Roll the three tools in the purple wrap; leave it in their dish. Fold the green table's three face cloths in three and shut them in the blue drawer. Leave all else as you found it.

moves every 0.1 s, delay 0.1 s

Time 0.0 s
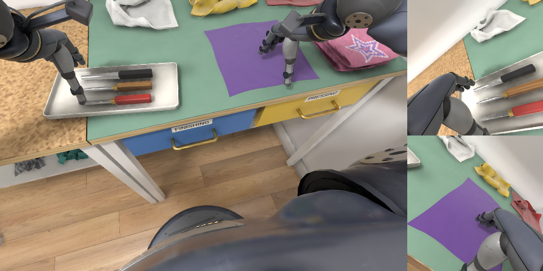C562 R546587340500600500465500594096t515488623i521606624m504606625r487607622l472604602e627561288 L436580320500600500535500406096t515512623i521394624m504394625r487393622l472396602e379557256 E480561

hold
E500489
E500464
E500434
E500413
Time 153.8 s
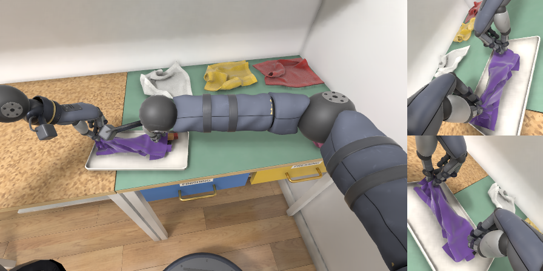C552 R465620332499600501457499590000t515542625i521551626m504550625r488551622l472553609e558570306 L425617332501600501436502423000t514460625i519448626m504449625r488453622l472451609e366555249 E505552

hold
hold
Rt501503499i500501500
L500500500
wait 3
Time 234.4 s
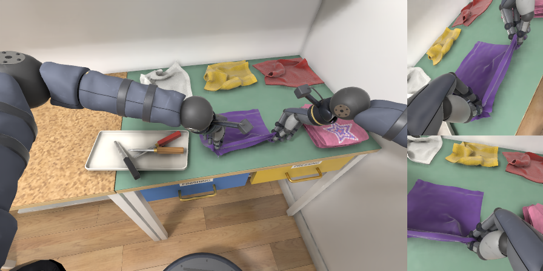C552 R559627338457587475502529596000t515540624i525549625m505548626r487547621l472549609e631568264 L514627330505599486466488407000t514460625i519447626m504449625r488453622l472451609e424555313 E505552

R502500493 L502501492
R500500497499499500500
hold
hold
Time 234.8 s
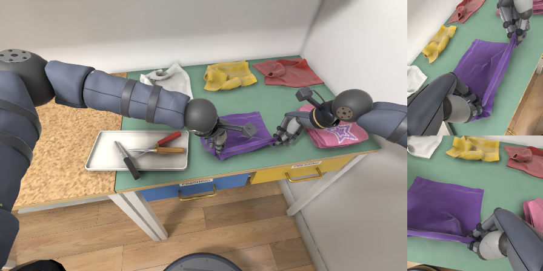C552 R560627336458586473501531595000t515540624i525549625m505548626r487547621l472549609e631567264 L514627328504599484466486407000t514460625i519447626m504449625r488453622l472451609e425555314 E505552

hold
R501502500500500499500 L500503500
R500505500500500498500 L500506500500500501500
R500506500499499497500 L500508499
R500506500499499497500 L500508499500500501500
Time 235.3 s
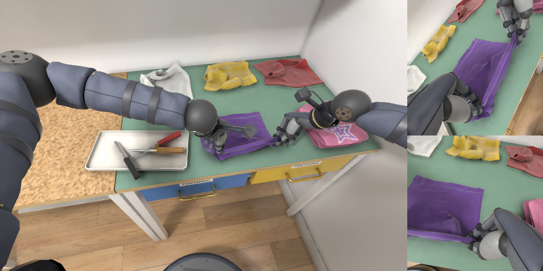C552 R560629336459587473502531595000t515540624i525549625m505548626r487547621l472549609e630568265 L514629328503599484466486407000t514460625i519447626m504449625r488453622l472451609e426556314 E505552

R500506500500499497500 L500507499501500501500
R500506499500499497500 L500507499501500501500
R500505499 L500507499500500501500
R500505499500500498500 L500507500500500501500
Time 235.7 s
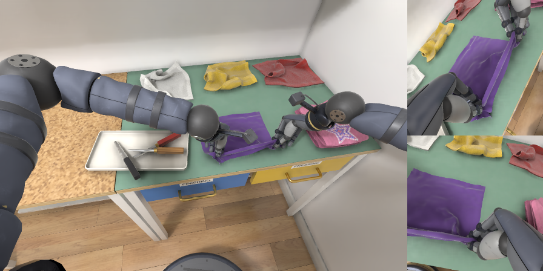C552 R560632336464589471501531595000t515540624i525549625m505548626r487547621l472549609e630568266 L514632328502599485466486407000t514460625i519447626m504449625r488453622l472451609e427558314 E505552

R500503500 L500505500
hold
hold
hold
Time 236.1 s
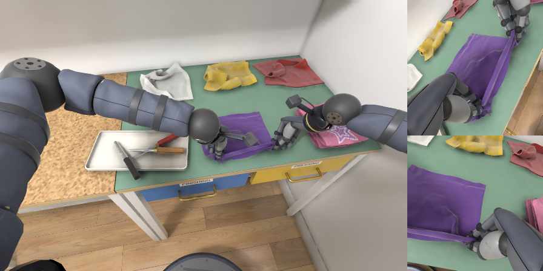C552 R560633336465589471502531595000t515540624i525549625m505548626r487547621l472549609e629569266 L514634328501599485466486407000t514460625i519447626m504449625r488453622l472451609e428559314 E505552

Rt502518493i495490496m500496497r500502501l500502500 L499499500500500501500t503480492i500513495m501503498r499498500l500498500
R500500500t501505497i497500499m499506499r500509501l499508501 Lt502494497i501501499m500495499r499489501l499493501
Rt500489500i499514501m499514500r499521502l499519501 Lt501510499i502489499m500488499r499481500l499480501
Rt501484500i500519500m500516500r500516500l500518500 Lt501517500i501485499m500485500l500480500
Rt501483501i499519500m500513500r501508499l501510499 Lt501518501i501484499m500486501r501492499
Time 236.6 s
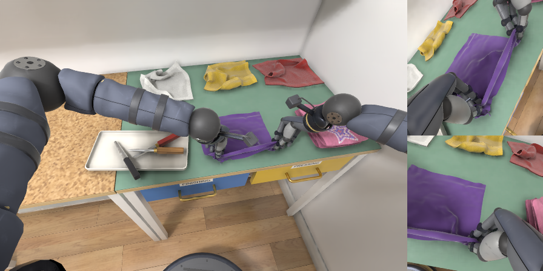C552 R560633336465589472502531595006t515536624i522555626m504557625r487562623l471563610e629569266 L514634328500599485467486407007t515463624i521442626m504441625r487439622l471437611e428559314 E505552

Rt500492500i499510499m500509500r501506499l501506499 Lt500510501i500492500m500493501r501493500
Lt500503500i500498500
Lr500497500
hold
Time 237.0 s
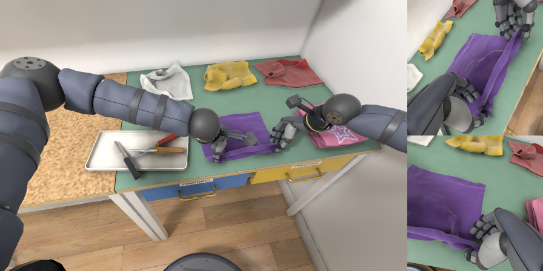C552 R560633336465589472502531595030t515524624i521569625m504569626r488570622l472572609e629569266 L514634328500599485466486407030t515476625i521430625m504431626r488430622l472428610e428559314 E505552

hold
hold
hold
hold
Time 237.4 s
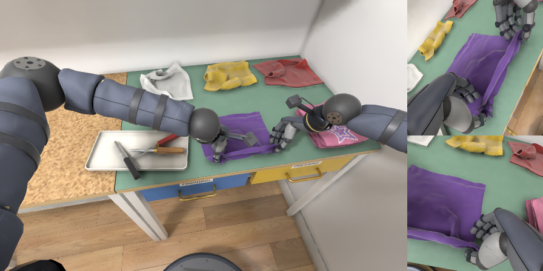C552 R560633336465589471502531595030t515524624i521569625m504569626r488570622l472572609e629569266 L514634328500599485466486407030t515476625i521430625m504431626r488430622l472428610e428559314 E505552

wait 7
L501500500
hold
hold
hold
R501500497501499499500 L500500497
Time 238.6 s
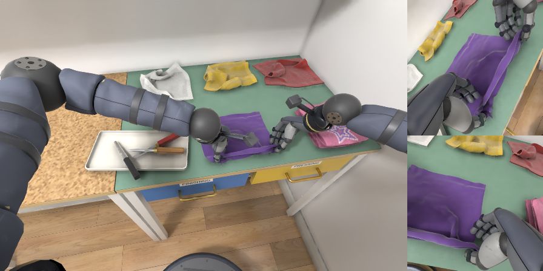C552 R560633336465589471502531595030t515524624i521569625m504569626r488570622l472572609e629569266 L514634328500599485466486407030t515476625i521430625m504431626r488430622l472428610e428559314 E505552

R502500494 L500500494
R503499493501500499500 L501499492
R503499493501500499500 L501499493
R503500493501500499500 L501499493
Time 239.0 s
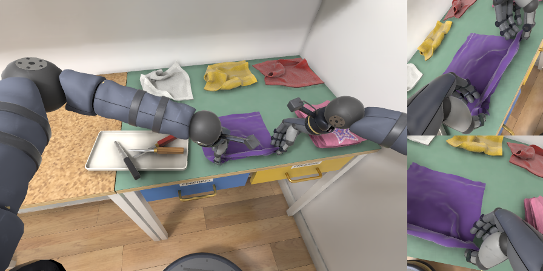C552 R561632334467590473502530596030t515524624i521569625m504569626r488570622l472572609e630568265 L515634325500599485466486407030t515476625i521430625m504431626r488430622l472428610e428559314 E505552

R502500492501500499500 L500499493
R503499492501499499500 L500499492
R503499492502499498500 L501499492501500500500
R503500492503500498500 L501499491
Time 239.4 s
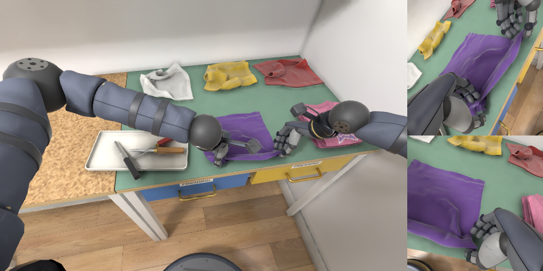C552 R562632330469592475502527596030t515524624i521569625m504569626r488570622l472572609e633568261 L515633322500599485466486407030t515476625i521430625m504431626r488430622l472428610e429559314 E505552

R503500491503500498500 L501499491502500499500
R503499490504499498500 L501499490
R503498490504499498500 L501499489502500499500e502498501
R503498491504500498500 L501499491502500499500
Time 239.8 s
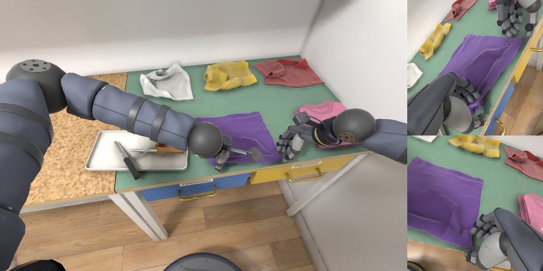C552 R564632326472594480502521598030t515524624i521569625m504569626r488570622l472572609e635567256 L516633318502599488466489406030t515476625i521430625m504431626r488430622l472428610e430559315 E505552

R503497493504500498500 L500498494502500500500
R503495496505499497500 L499496496502500500500
R503493498505499497500 L497494497503500500500
R503490498505500497500 L496491498504500500500
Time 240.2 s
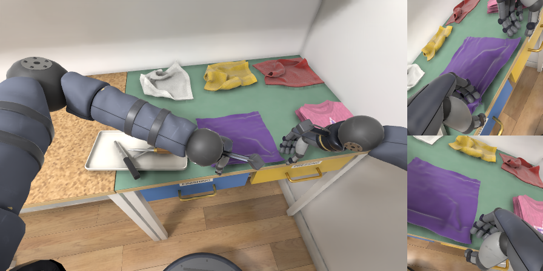C552 R565630324476596486502514599030t515524624i521569625m504569626r488570622l472572609e636566253 L515631316502600492466493406030t515476625i521430625m504431626r488430622l472428610e430559315 E505552

R504486499506500497500 L495487498503501501500
R505481499506500497500 L494484498503500501500
R506478500506500497500 L494481497503500501500
R507476500506499497500 L493479497503500501500
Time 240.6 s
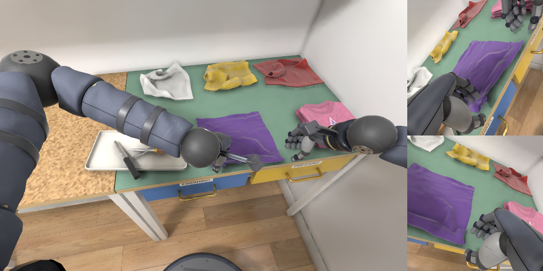C552 R568622324480598495502505600030t515524624i521569625m504569626r488570622l472572609e638564249 L513624315501600497466497406030t515476625i521430625m504431626r488430622l472428610e428555314 E505552

R507477500505499497500 L493480498503500501500e494484499
R504485500503500498500 L495487499502500500500
hold
R500500501 L500500500
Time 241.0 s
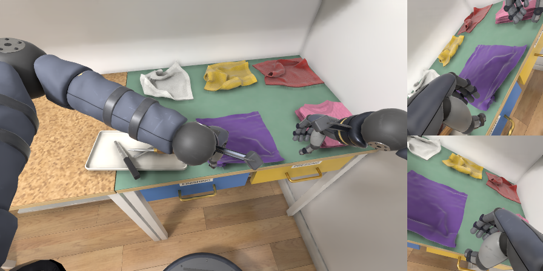C552 R570616325483599500502500600030t515524624i521569625m504569626r488570622l472572609e639562246 L511619315500600500466500406030t515476625i521430625m504431626r488430622l472428610e427551314 E505552

hold
hold
hold
L485498507500499500500t500508500i500492500m500492500r500492500l500492500
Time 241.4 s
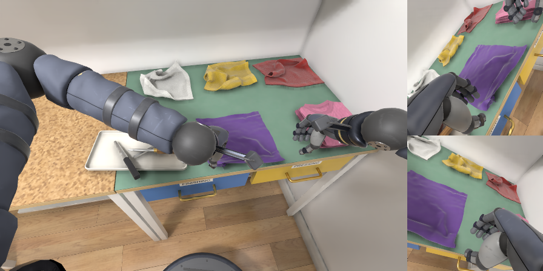C552 R570616325483599500502500600030t515524624i521569625m504569626r488570622l472572609e639562246 L511619314500600500466500406030t515476625i521430625m504431626r488430622l472428610e426551314 E505552

L470497515500497500500t500515500i500485500m500485500r500485500l501487500
L463497517500496500500e461494486
L463498516500497500500l500494499e462494484
L465499516500497500500l500497499e463496482
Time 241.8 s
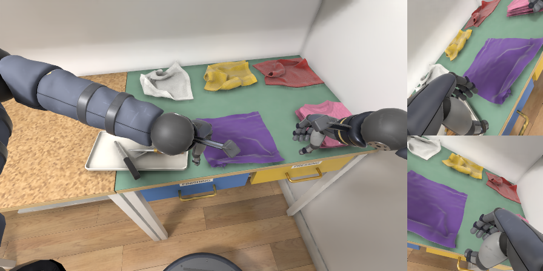C553 R570617325483599500502500600030t515524624i521569625m504569626r488570622l472572609e639562246 L497618321500600500470500404059t515490625i521416625m504416626r487416622l473415610e411549308 E505552

L465500515500496500500r500499500e464499480
L464500514500497500500e467498478
L463500513500498500500
L463502512500498500500
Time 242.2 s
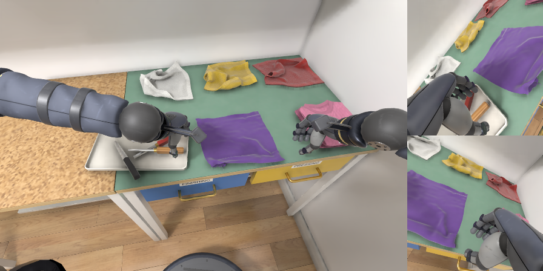C553 R570616325483599500502500600030t515524624i521569625m504569626r488570622l472572609e639562246 L481618327501600500475500403060t515491624i521416625m504416626r487415622l473414609e395548298 E505552

L463504511500498501500
L463505511500498501500
L465505510
L478504506500499500500
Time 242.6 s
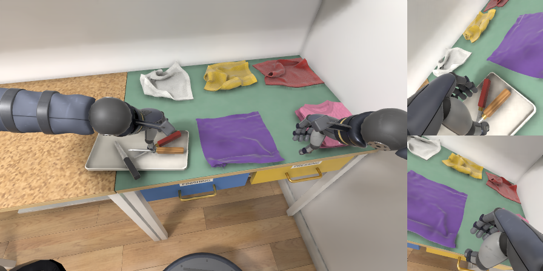C552 R570616325483599500502500600030t515524624i521569625m504569626r488570622l472572609e639562246 L465620332500600500477500403060t515491624i521416625m504416626r487415622l473414609e383550286 E505552

hold
hold
hold
hold
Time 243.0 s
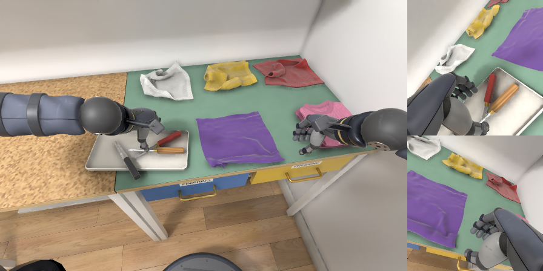C552 R570616325483599500502500600030t515524624i521569625m504569626r488570622l472572609e639562246 L463620332500600500478500403060t515491624i521416625m504416626r487415622l473414609e382551285 E505552

L505504503501495500500t500504500i500496500m500496500r500496500l499496500e510499511
L511508506501489500500t500509500i500491500m500491500r500491500l499492498
L514509507500487500500t500508500
L513509506500487500500
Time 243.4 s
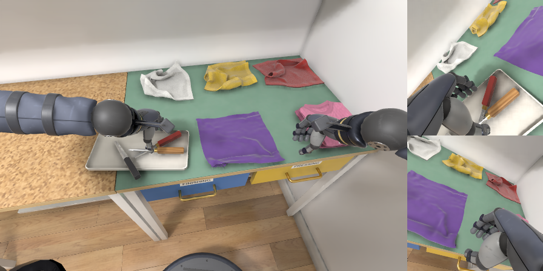C552 R570616325483599500502500600030t515524624i521569625m504569626r488570622l472572609e639562246 L466623334500600500488500401073t515497625i521409625m504410626r487409622l472408608e386551290 E505552

L509509505500487500500l501500500
L507508504500488500500l501501501
L505508502500490500500
L503509501500493500500l500499500
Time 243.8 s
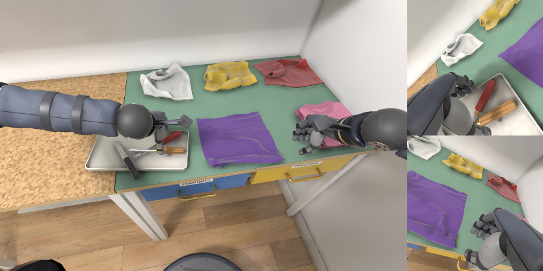C552 R570616325483599500502500600030t515524624i521569625m504569626r488570622l472572609e639562246 L470627336500600500508500400078t515500624i521407625m504407626r487407622l473406608e395555299 E505552

L502508500
L501507500
L500508500500500500500
L500508500e503501502
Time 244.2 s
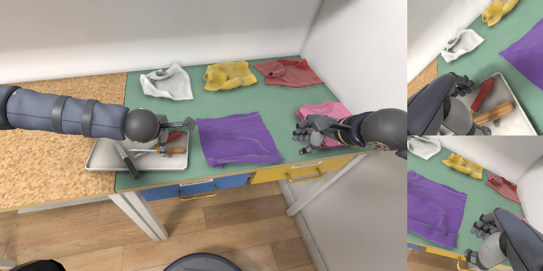C552 R570616325483599500502500600030t515524624i521569625m504569626r488570622l472572609e639562246 L471630336500600500511500401078t515500624i521407625m504407626r487407622l473406607e397557300 E505552

L501507500500499500500
L501506500
L500507500
L500506500
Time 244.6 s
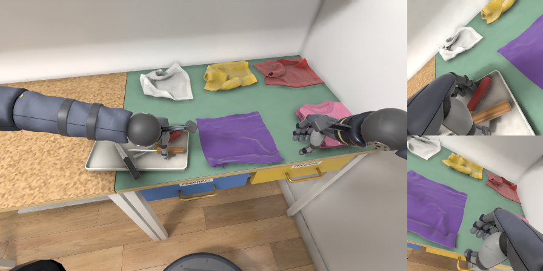C552 R570616325483599500502500600030t515524624i521569625m504569626r488570622l472572609e639562246 L471633336500600500512500401078t515500624i521407625m504407626r487407622l473406607e398557300 E505552

L500504500
hold
hold
Lt500496500i500504500m500504500r500504500l500504501
Lt500488500i500512500m500512500r500512500l500511502
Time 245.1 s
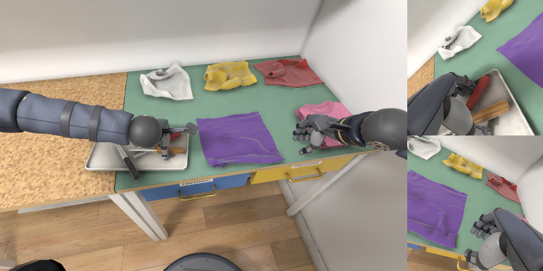C552 R570616325483599500502500600030t515524624i521569625m504569626r488570622l472572609e639562246 L471634337500600500512500401078t515500624i521407625m504407626r487407622l473406607e398558301 E505552

Li500512500r500512500l500512501
Lt500489500i500512500m500512500r500512500l499510500
Lt500490500i500512500m500512500r500512500l499510500
Lt500490500i500512500m500513500r500512500l500512500
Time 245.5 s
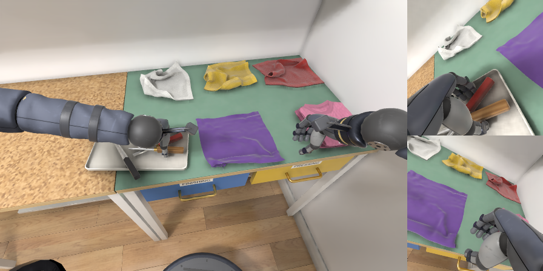C552 R570616325483599500502500600030t515524624i521569625m504569626r488570622l472572609e639562246 L471634337500600500512500401050t515487625i521422625m504421626r487422622l473421609e398558301 E505552

Lt500490500i500505500m500506500r500505500l500504500
Lt500491500i500506500m500505500r500505500l500504500
Lt500498499i500503499m500502499r500506500l500505500
Lt501492497i500507498m500505498
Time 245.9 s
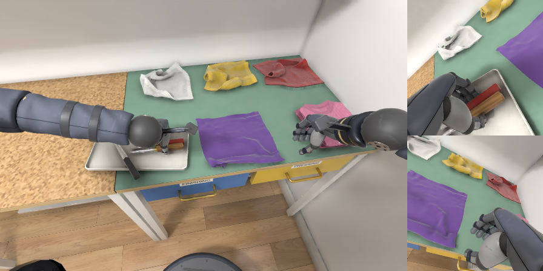C552 R570616325483599500502500600030t515524624i521569625m504569626r488570622l472572609e639562246 L471634337500600500512500401033t515478625i521430626m504430626r487431622l472429610e398558301 E505552

Lt501483495i499510497m501506497r500502499
Lt501481496m501505499r500502499
Lt501480496i499511498m500505499l500502500
Li500511498m500506499r500502500
